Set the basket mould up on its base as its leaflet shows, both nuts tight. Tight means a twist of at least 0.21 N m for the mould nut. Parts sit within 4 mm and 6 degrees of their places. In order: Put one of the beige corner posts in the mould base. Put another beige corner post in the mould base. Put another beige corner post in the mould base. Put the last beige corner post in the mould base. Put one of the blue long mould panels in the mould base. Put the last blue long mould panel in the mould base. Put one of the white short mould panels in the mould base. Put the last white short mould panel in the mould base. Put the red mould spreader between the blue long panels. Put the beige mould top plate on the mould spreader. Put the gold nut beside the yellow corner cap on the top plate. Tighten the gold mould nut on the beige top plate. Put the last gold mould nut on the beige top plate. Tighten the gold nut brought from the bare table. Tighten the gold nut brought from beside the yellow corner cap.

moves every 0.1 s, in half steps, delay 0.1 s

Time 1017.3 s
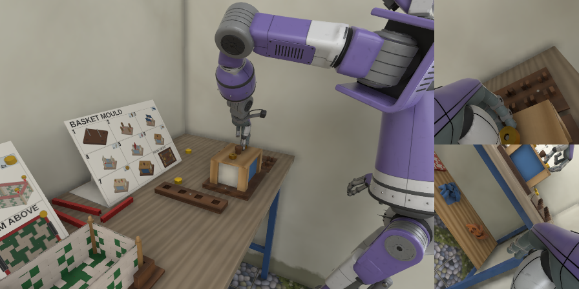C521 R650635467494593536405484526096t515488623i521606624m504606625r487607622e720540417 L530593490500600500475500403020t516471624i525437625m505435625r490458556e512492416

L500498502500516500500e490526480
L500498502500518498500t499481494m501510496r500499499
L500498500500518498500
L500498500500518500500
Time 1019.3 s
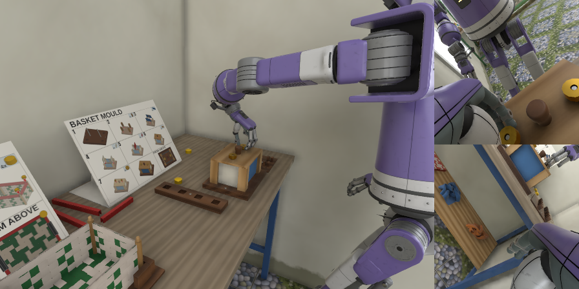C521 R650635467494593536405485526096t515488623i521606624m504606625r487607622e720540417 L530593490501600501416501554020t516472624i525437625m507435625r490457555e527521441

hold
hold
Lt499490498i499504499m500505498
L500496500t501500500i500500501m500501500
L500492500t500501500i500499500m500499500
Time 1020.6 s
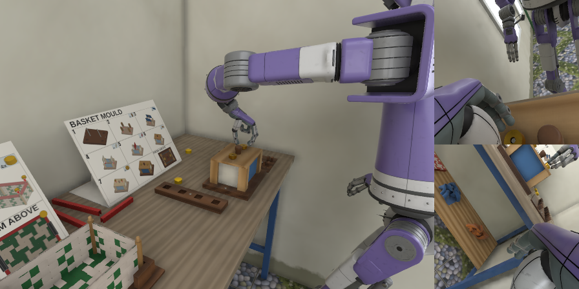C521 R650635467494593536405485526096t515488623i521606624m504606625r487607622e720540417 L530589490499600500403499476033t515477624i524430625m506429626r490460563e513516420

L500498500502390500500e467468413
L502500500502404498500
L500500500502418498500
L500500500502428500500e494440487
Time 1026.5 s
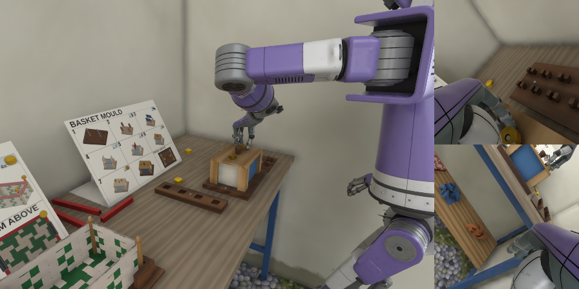C521 R650635467494593536405485526096t515488623i521606624m504606625r487607622e720540417 L530593490500600500558500418019t519472624i523437625m504438625r490457556e510514410

L500500500500508500500
L500500500500508500500t492466485i498519493
L500500500500508500500
L500500500500508500500
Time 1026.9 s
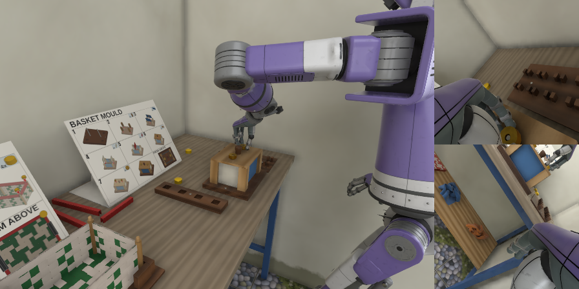C521 R650635467494593536405485526096t515488623i521606624m504606625r487607622e720540417 L530593490500600500554500416020t518472624i524436625m504439625r490457556e509513409

L500500500500508500500
L502500500500510500500t503468487m501515493
L502500500500510500500
L502500500500508500500
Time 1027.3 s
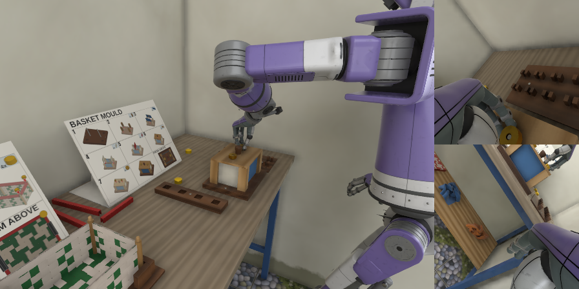C521 R650635467494593536405485526096t515488623i521606624m504606625r487607622e720540417 L529593490499600500550500413018t509471623i524436625m506439625r490457556e509513408

L504500501500508498500t504468487i496520492
L504500501500510498500
L504500501500510500500t505467486
L504500501500508500500
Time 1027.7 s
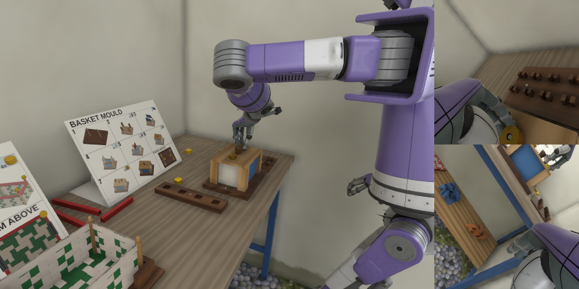C521 R650635467494593536405485526096t515488623i521606624m504606625r487607622e720540417 L529593490500600500545500411018t510471623i523436625m506440625r490457556e509512407

L504500501500508500500
L504500501500510500500
L506500503498510500500
L506500503498512498500t505467486m499514493
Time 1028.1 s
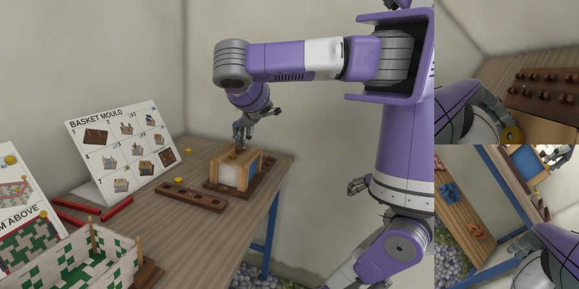C521 R650635467494593536405485526096t515488623i521606624m504606625r487607622e720540417 L529593490499600500541500409018t512471624i523436625m506440625r490457556e509512407

L506500501500516498500
L506500501500520498500
L506500501500522500500
L506500501500524500500e500484500
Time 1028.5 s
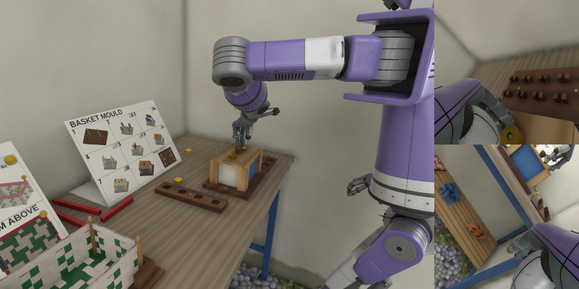C521 R650635467495593536405485526096t515488623i521606624m504606625r487607622e720540417 L529593490499600500530500405019t514472624i523435625m505441625r490457556e508510406

L506500501500524500500i498523491m500512494
L508500501500520498500
L508500501500514498500
L508500501500510498500
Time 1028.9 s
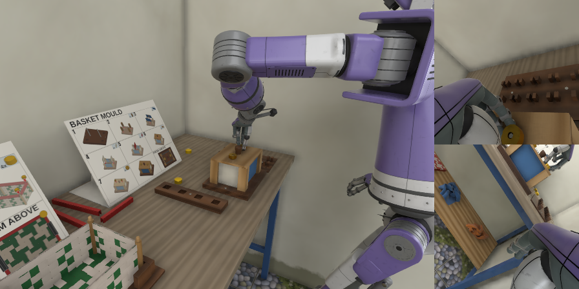C521 R650635467495593536405485526096t515488623i521606624m504606625r487607622e720540417 L529593490500600500518500402019t515472624i524434626m505442624r490457556e508508405

L508500501500510500500
L508500501500510500500t500466486m501510496
L508500501500510500500
L510500502500508498500
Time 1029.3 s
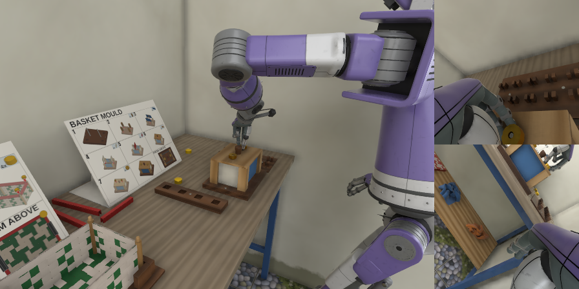C521 R650635467495593536405485526096t515488623i521606624m504606625r487607622e720540417 L528593490499600500514500401013t509467623i524435625m506444624r490457556e508507406

Lt510473489i496524490
hold
Lt511473489
hold
L502500500500500500500t512472488
hold
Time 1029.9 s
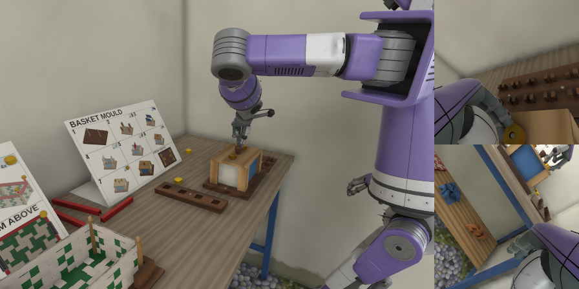C521 R650635467495593536405485526096t515488623i521606624m504606625r487607622e720540417 L528593490499600500512500401012t508467622i522436625m506444624r490457556e508507405

hold
Lt511472488i498524490m499503498
L500500500500500500500
hold
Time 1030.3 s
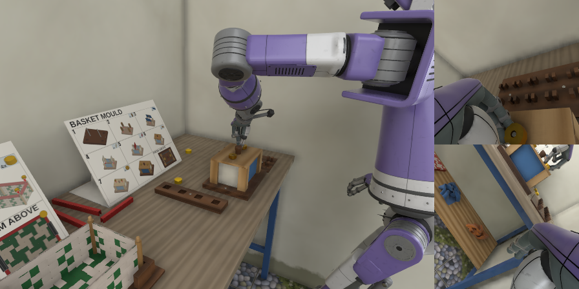C521 R650635467495593536405485526096t515488623i521606624m504606625r487607622e720540417 L527593490499600500513501401009t510466622i519437625m506447623r490457556e508507405

Lt510470487i501526490m500503500
Lt508472488i502525491m500509496
hold
Lt506478489i493520493m499512494
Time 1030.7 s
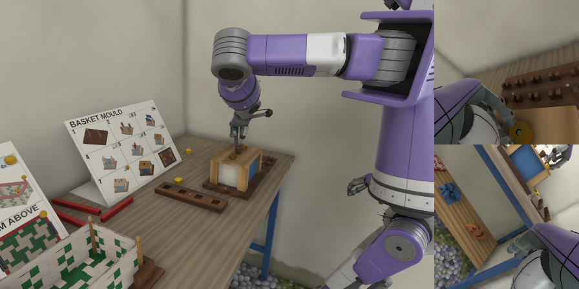C521 R650635467495593536405485526096t515488623i521606624m504606625r487607622e720540417 L526593491498600501513501401000t513456620i524441625m506449622r490457556e508507405

Lm499511494
hold
Lt505479488i500516493
Lt504488493i500511495m497505497r500501502
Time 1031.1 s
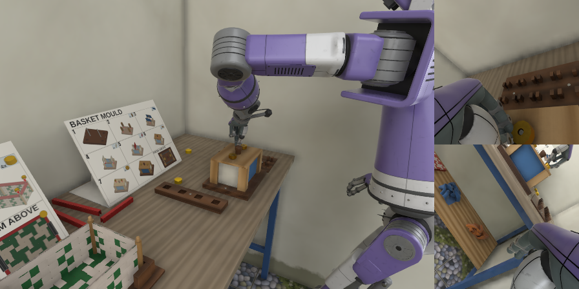C521 R650635467495593536405485526096t515488623i521606624m504606625r487607622e720540417 L525593491497600501514501401000t515455620i521445625m508449623r490457556e508507405

Lt502508500i501496499m498492501r500502506
Lt500525504i501487501m499481503r500502506
Lt501528505i501484501m499479504r500501506
Lt502525504i501485501m500486502r500501505
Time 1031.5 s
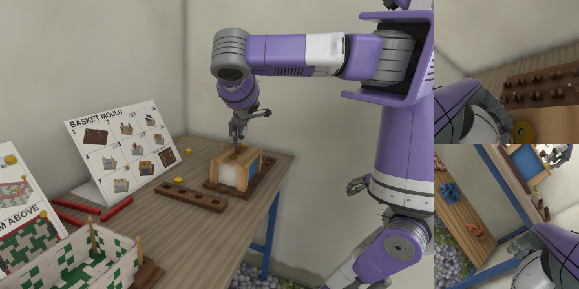C521 R650635467495593536405485526096t515488623i521606624m504606625r487607622e720540417 L526593490498600501513501401016t513467621i524436625m506436625r490459561e508507405

Lt501511502i499490500
Lt500501500i500498500
Lt500496500i500502500r500500501
Lt500496500i500504500m500501499
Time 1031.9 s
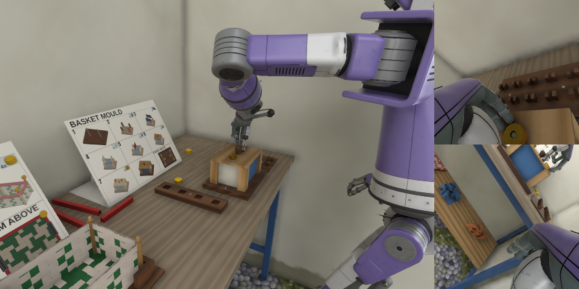C521 R650635467494593536405485526096t515488623i521606624m504606625r487607622e720540417 L528593490499600500513501401041t516482624i524426625m506427626r490460565e508507405

Lt499497500
hold
Lt499498500m500501500
L502500500t500500501
L508498500500502498500t500499500i500501500m500501500
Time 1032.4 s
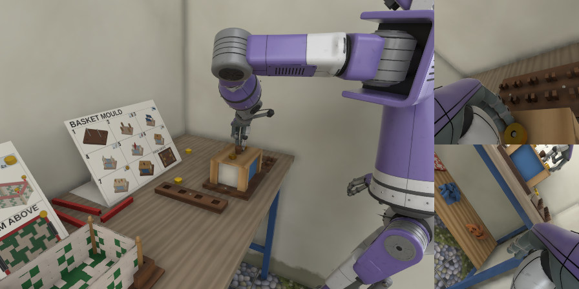C521 R650635467494593536405485526096t515488623i521606624m504606625r487607622e720540417 L528593490499600500513501401034t515478624i524429625m506429625r490460566e508507405

L514496501498504498500t501494499i500504499m500504499r500500498
L512492500t500499500i500500501m501500500r500499500
L506488501500498500500i500499500m500499500r500500501
L502484498500484498500r500500501
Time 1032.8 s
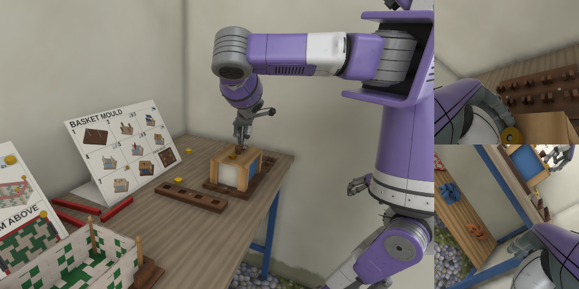C521 R650635467494593536405485526096t515488623i521606624m504606625r487607622e720540417 L530592490499600500511500401030t515476624i524430626m506430625r490460565e508506406

L503484496500466498500
L505488497500442500500e502520509
L507492497500424500500e507524530
L508496501500414500500e514526547
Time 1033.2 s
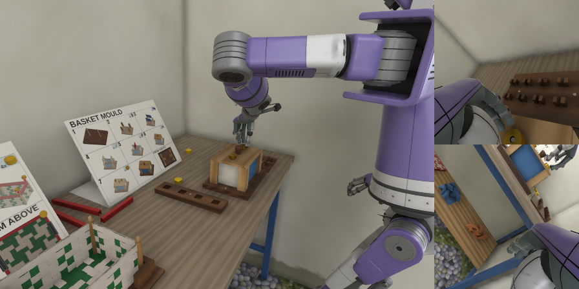C521 R650635467494593536405485526096t515488623i521606624m504606625r487607622e720540417 L531589490500600500546500411033t515477624i524429625m506429625r490460566e509509407

L508500501500410498500e519530561
L506506503500410500500e526532570
L506518503500412500500
L504518503500428500500
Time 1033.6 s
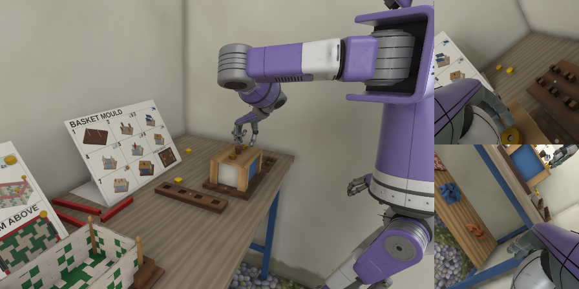C521 R650635467495593536405485526096t515488623i521606624m504606625r487607622e720540417 L532590490501600501590499456033t515477624i524429625m506429625r490460566e513516420

L502520500500446500500e526526544
L503518496498470500500
L502510498498488500500
Lm501503500
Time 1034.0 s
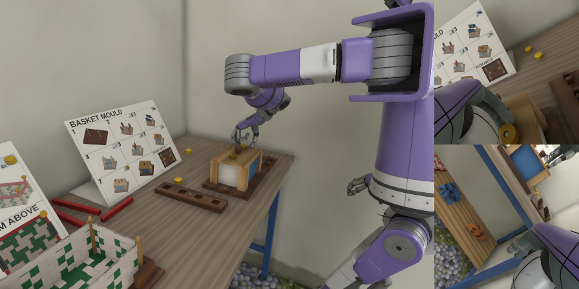C521 R650635467495593536405485526096t515488623i521606624m504606625r487607622e720540417 L532593490501600501598499480035t515477624i524428625m506427625r490460566e517520425

L502502500
Lt500498500i499500500m500501500
Lt500495500i499500500
Li500499500m500500499
Lt500496500
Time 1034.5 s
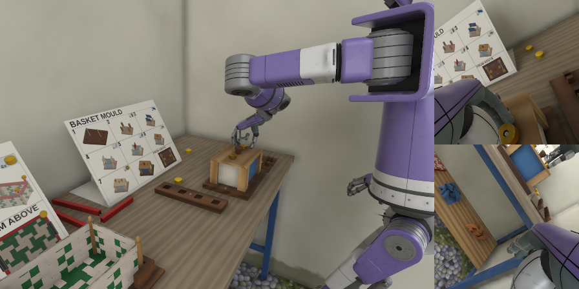C521 R650635467494593536405485526096t515488623i521606624m504606625r487607622e720540417 L532593490501600501598499480031t515473624i523427625m506427626r490460566e517520426

Lt500496500m500501500
Lt500496500m500501500
Lt500496500m500501500
Lt500497500m500500499
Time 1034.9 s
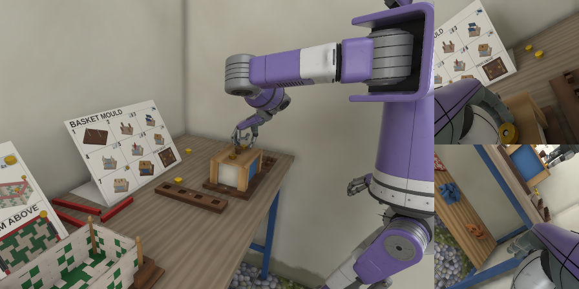C521 R650635467494593536405485526096t515488623i521606624m504606625r487607622e720540417 L532593490501600501598499480028t515469624i524426625m506426626r490460566e517520426

Lt500497500m500500499
Lt500497500m500501500
Lt500497500m500499500
Lt500501500
Lt501491497i499506499m500505499r500500499
Lt502480492i499511498m500511497r500500497
Lt502479492i499512498m500511497
L500500500500508500500t501482493i499510498r500500497
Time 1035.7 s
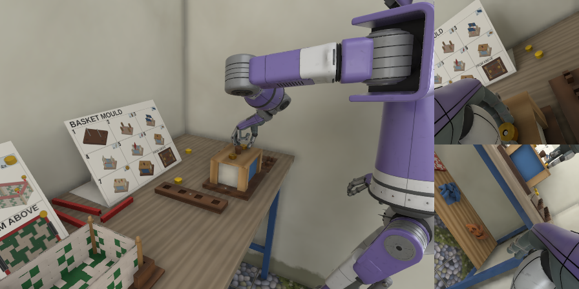C521 R650635467494593536405485526096t515488623i521606624m504606625r487607622e720540417 L532593490501600501598499480022t516465624i524428625m506427625r490460564e517520426

L500500500500518500500m500509498r500500497
L500500500500528500500t501481493i499510498
L500500500500534500500t502478491i499512497m500510497r500500497
L500500502500536500500t502476489i498513496m500512496
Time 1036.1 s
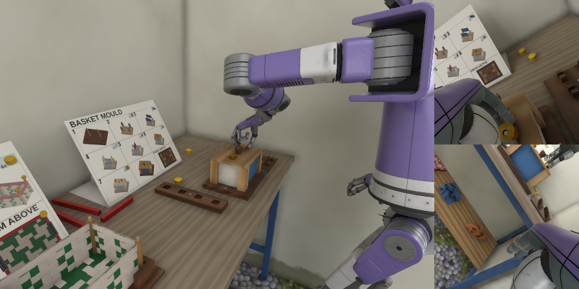C521 R650635467494593536405485526096t515488623i521606624m504606625r487607622e720540417 L532593490501600501594499467021t516464624i524429625m505427625r490460561e515519422

L500498502500536500500t501475489i498513497m501513496r500499497e486484477
L501498504502536500500
L501498504502536500500t498475489r500499498
L500500502500528500500
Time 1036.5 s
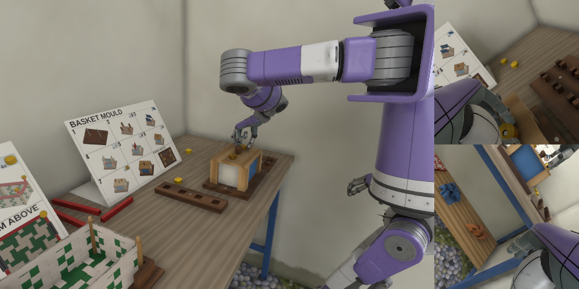C521 R650635467494593536405485526096t515488623i521606624m504606625r487607622e720540417 L532593490501600501583500444018t517463623i524433625m506427625r490459558e512516417

L498500500500518498500t498482493i499504499m500510497r500499498
L498498500500514498500t498481492
L498500500500512500500t498478490i499506498m500512496r500499499
L498500500500512500500t499476489i499508498m500513496
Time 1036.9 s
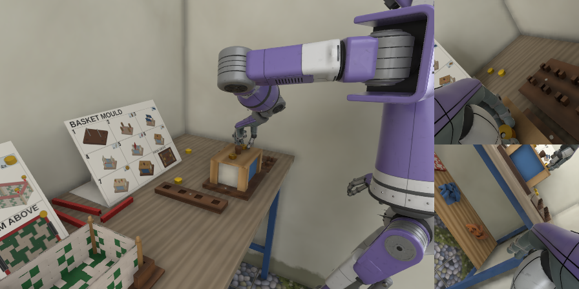C521 R650635467494593536405485526096t515488623i521606624m504606625r487607622e720540417 L532593490501600501574499433018t518463623i524432625m506428625r490458556e511515415

L498498500500512500500t498476489
L498498502500514500500
L498498502500516500500m501513495e497488493
L498498502500512500500
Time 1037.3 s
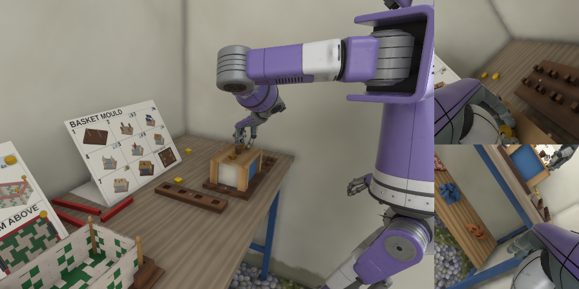C521 R650635467494593536405485526096t515488623i521606624m504606625r487607622e720540417 L532593490501600500568499427016t518462623i524435624m505428625r490457556e511514413

hold
Lt496477489i499505498m501514495
hold
Lt496482492i499503499m501511496
Lt498493498i500501500m501504499
Lt500501500i500499500m500499500
Lt500501500i500499500m500499500
L498500500t500501500i500498500m500498500
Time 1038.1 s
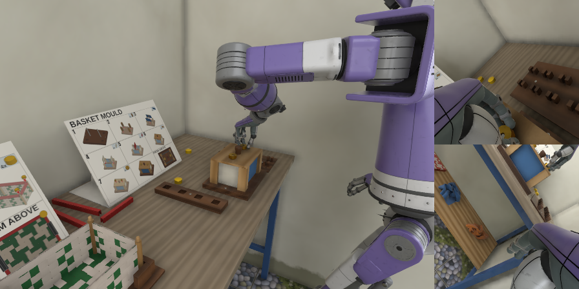C521 R650635467494593536405484526096t515488623i521606624m504606625r487607622e720540417 L532593490501600500565499424018t518464624i524435624m505426625r490457556e511514413

Lt500501499i500497500m500498500
Lt499502499i500496500m500497500
Lm500499500
Lt499502500m500502500
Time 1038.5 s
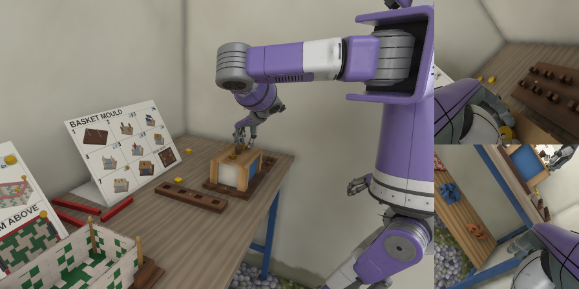C521 R650635467494593536405485526096t515488623i521606624m504606625r487607622e720540417 L532593490501600500565500424023t519466623i524432624m505424625r490457556e510514412

L500500500t500501500i500501500m500504500
Lt499505501i500501501r500501503
Lt498508501i500500501m501503500r500502506
Lr500501505
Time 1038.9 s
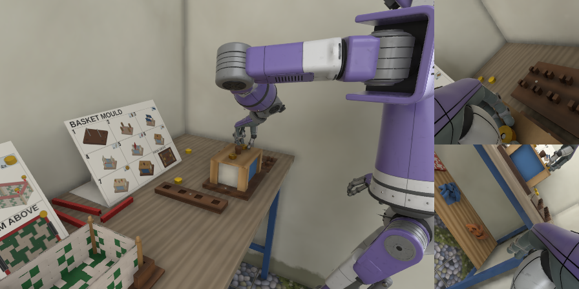C521 R650635467494593536405485526096t515488623i521606624m504606625r487607622e720540417 L532593490501600500565499424026t518469623i524431624m505427625r490458557e510514412

Lm501503500r500501504
L500498500
L500496500m500503500
L502492500m500503500
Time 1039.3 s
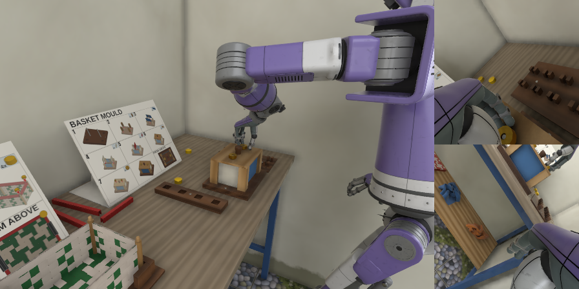C521 R650635467494593536405485526096t515488623i521606624m504606625r487607622e720540417 L532593490501600500565500424031t516475624i524430625m506428625r490459562e510514412

L502488500500498500500
L500484500500484500500m500504499
L498484502500466500500
L494494501500438502500e518512546
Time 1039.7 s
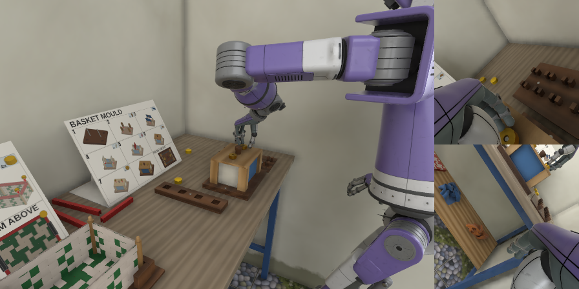C521 R650635467494593536405485526096t515488623i521606624m504606625r487607622e720540417 L532590490501600501570499429030t516475624i524430625m506430625r490460562e511513414

L489508502500416502500t500501500m500499500r500500501
L490518500500422502500t499501500i500499500r500500502
L494520499498442502500t499502500m500498500r500500503e524526543
L496514497500468502500
